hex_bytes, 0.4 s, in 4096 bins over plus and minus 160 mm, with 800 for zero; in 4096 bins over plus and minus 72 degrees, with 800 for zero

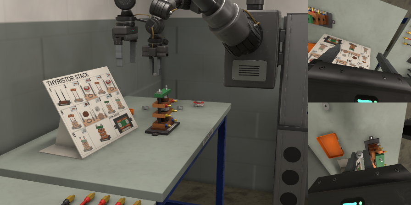R 5 260 1784, 0 100 -1, 94 -1 -34, 21. L -96 159 1366, 0 100 0, -32 0 -95, 110. Base. Camera 487, 0 22 98, 100 0 0

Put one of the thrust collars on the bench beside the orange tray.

AE84FD9F5800800800FF3800800800800800800000800800800
